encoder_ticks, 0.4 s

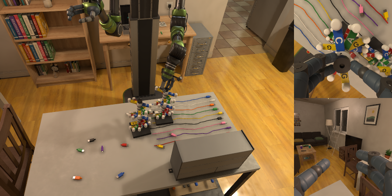R joints 28 8 141 35 -70 68, 569 -438 1457, 81 -58 -3, -57 -81 14, 44, tips 0 -31 146, 12 30 147, -12 30 146. L joints -18 29 69 22 -65 143, 662 -5 1042, 0 1 -100, 63 -77 0, 21, tips 0 19 144, 12 -18 146, -12 -19 146. Torso joints 822. Base. Camera 1475 -298 1837, -68 15 -72, 19 98 2
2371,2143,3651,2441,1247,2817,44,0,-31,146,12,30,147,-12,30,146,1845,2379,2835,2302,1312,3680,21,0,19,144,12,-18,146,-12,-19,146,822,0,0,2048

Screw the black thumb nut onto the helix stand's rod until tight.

2372,2143,3652,2442,1246,2818,44,0,-31,146,12,30,147,-12,30,146,1879,2508,2615,2500,1018,3068,5,0,6,140,12,-9,143,-12,-9,143,822,0,0,2048
